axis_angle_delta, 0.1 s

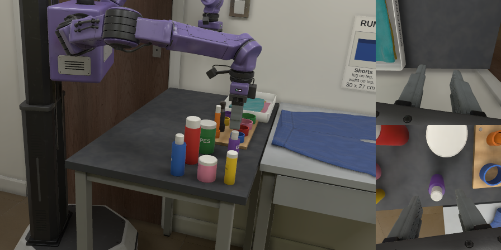R 562 -398 119, -1 0 -100, 22 97 0, 53. L 517 244 212, 0 0 -100, -88 47 0, 40. Base. Camera 368 -1539 517, 5 94 -34, 100 -2 7

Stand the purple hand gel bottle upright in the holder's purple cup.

right position: 0.0 -0.1 -5.1; rotation: -0.27 -0.36 -0.90 0.4
left position: 0.0 0.0 0.0
base: 0.0 0.0 0.0
